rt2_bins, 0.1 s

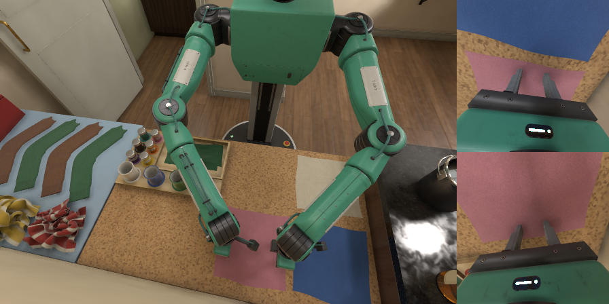R 752 -77 13, 0 0 -100, 100 -2 0, 45. L 754 112 13, 0 0 -100, 100 -1 0, 45. Base. Camera 872 -23 817, -51 -12 -85, -18 98 -3

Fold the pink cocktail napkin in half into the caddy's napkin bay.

0 128 128 128 128 128 128 151 128 128 128 128 128 128 151 128 128 128
